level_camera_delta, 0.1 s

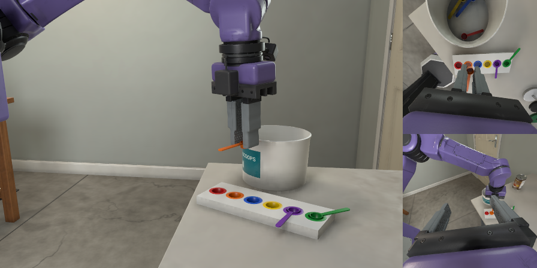R -130 -81 494, 46 38 80, 87 -2 -49, 94. L 68 154 587, 5 100 3, 66 -1 -76, 17. Camera 262, 0 24 97, 100 1 0

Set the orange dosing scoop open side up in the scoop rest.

R500500500 L484530486501482503498
